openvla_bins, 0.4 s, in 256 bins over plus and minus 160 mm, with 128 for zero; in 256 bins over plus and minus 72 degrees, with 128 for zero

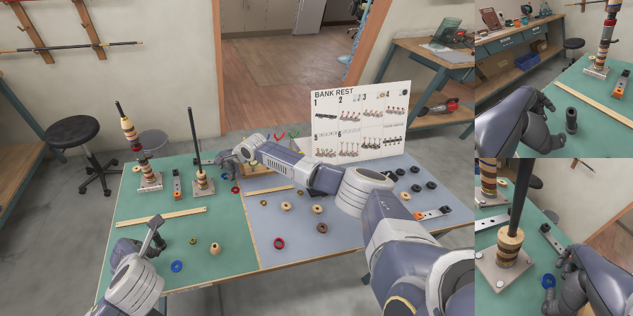R -48 59 833, -12 75 65, -53 -60 60, 24, tips 16 20 106, 17 74 107, 6 44 74, -10 40 66, -22 39 59. L -239 238 578, 15 31 94, 95 22 -22, 27, tips 15 -18 124, 15 -76 125, 7 -43 74, -10 -40 66, -22 -39 59. Base. Head -12 45. Camera 651, 0 -70 -71

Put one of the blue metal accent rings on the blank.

128 139 139 128 128 128 64 128 128 128 128 128 128 128 128 128 128 128 128 128 128 128 128 128 128 128 128 128 72 128 128 128 128 128 128 128 128 128 128 128 128 128 128 128 128 128 128 128 128
